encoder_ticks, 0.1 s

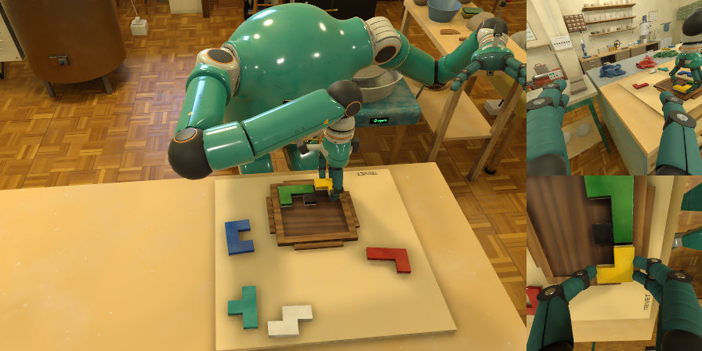R joints 114 54 -61 119 101 -100 -71, 406 -70 57, 0 0 -100, -96 29 0, 49, tips 0 -33 146, 12 33 147, -12 33 147. L joints 14 53 61 137 -71 59 -116, 406 315 228, 75 -66 -7, -65 -72 -23, 126, tips 0 75 145, 12 -74 147, -12 -74 147. Torso joints 362. Base. Camera 950 -445 745, -65 25 -71, 37 93 0
3346,2666,1357,3406,3197,915,1237,49,0,-33,146,12,33,147,-12,33,147,2204,2652,2739,3602,1235,2721,730,126,0,75,145,12,-74,147,-12,-74,147,362,0,0,2048

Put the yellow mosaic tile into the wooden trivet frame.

3346,2665,1354,3410,3191,915,1247,35,0,-20,143,12,22,145,-12,22,145,2204,2652,2739,3602,1235,2721,730,126,0,75,145,12,-74,147,-12,-74,147,362,0,0,2048
